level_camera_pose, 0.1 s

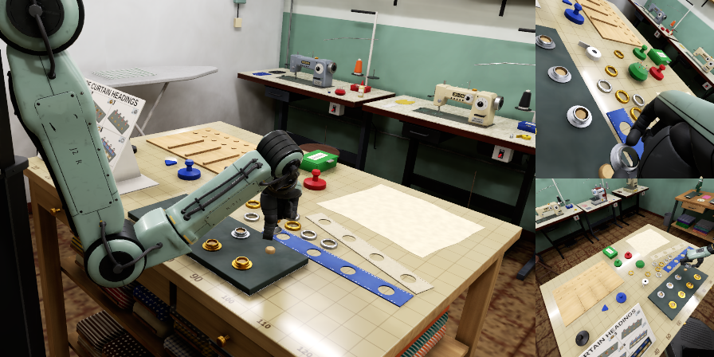R 48 523 975, 0 100 0, 20 0 98, 22, tips 22 28 129, 23 84 131, 8 54 76, -13 51 67. Base. Camera 595, 3 37 93, 100 -7 0
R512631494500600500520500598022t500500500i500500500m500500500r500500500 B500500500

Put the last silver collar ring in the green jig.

R512632494500600500520500598006t500504499i500496499
